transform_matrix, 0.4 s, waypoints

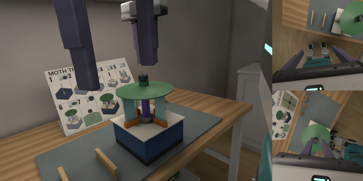R 411 -300 299, 0 0 -100, -100 7 0, 39. L 304 -34 328, 0 0 -100, 0 -100 0, 128. Camera 169 149 364, 52 -80 -30, -85 -52 -10
right matrix: -0.067 -0.998 -0.004 0.411 -0.998 0.067 -0.002 -0.300 0.002 0.003 -1.000 0.299; gripper: 0.039
left matrix: 1.000 0.002 0.000 0.304 0.002 -1.000 -0.003 -0.034 0.000 0.003 -1.000 0.328; gripper: 0.128

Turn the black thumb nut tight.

right matrix: -0.066 -0.998 -0.005 0.392 -0.998 0.066 -0.003 -0.351 0.003 0.005 -1.000 0.308; gripper: 0.060
left matrix: 1.000 0.002 0.000 0.303 0.002 -1.000 -0.002 -0.035 0.000 0.002 -1.000 0.328
